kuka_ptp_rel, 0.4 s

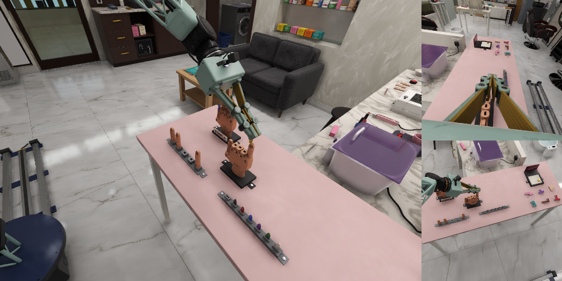R joints 21 65 66 109 -52 119, 957 -623 1047, 1 -80 -60, -100 0 -1, 1. Torso joints 265. Camera 571 -895 1395, 49 58 -65, 79 -62 3

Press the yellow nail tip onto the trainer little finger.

PTP_REL {A1 0.05, A2 0.32, A3 -0.06, A4 0.08, A5 0.33, A6 0.18}
GRIP(0.0)
